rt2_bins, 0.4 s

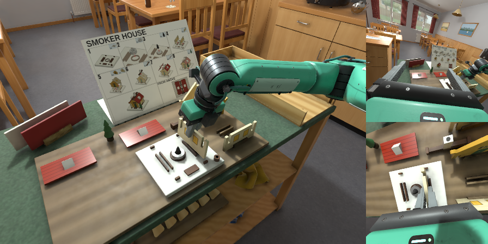R 554 -249 89, 30 7 -95, -23 -96 -15, 7. L 513 218 318, 82 -57 -7, -57 -82 8, 110. Base. Camera 254 121 525, 51 -57 -64, -75 -66 -1

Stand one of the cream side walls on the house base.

0 127 125 123 131 125 126 255 128 128 128 128 128 128 0 128 128 128
